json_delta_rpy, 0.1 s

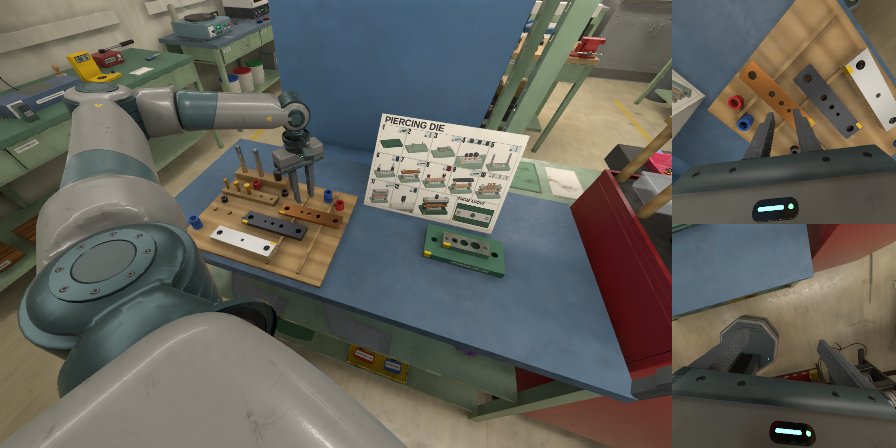R 439 -282 233, 0 0 -100, 0 -100 0, 128. L 482 519 113, 0 -1 -100, -97 24 -1, 35. Base. Head 42 48. Camera 113 54 643, 49 44 -75, 67 -74 0

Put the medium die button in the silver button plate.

{"left": {"position": {"x": -10.8, "y": 21.3, "z": 0.3}, "rotation": {"roll": -0.1, "pitch": 0.0, "yaw": -1.9}}}
